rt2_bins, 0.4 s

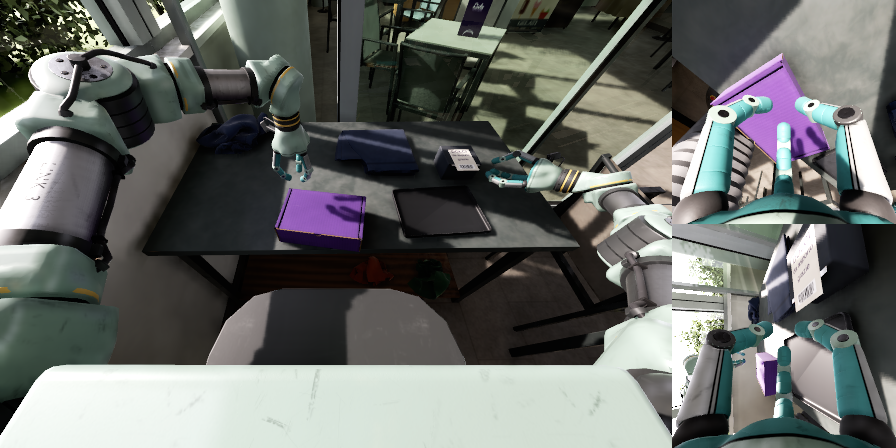R 638 -489 934, 66 68 -33, -44 -1 -90, 30, tips 0 -23 147, 20 12 147, -20 12 147. L 590 111 959, 0 0 -100, 99 -14 0, 31, tips 0 23 147, 20 -12 146, -20 -12 147. Base. Camera 101 -2 1401, 58 0 -82, 0 -100 0

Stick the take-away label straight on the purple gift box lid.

0 131 127 121 113 122 92 201 128 128 128 128 128 128 128 128 128 127 128 129 128 128 128 199 128 128 128 128 128 128 128 128 128 128 128 128
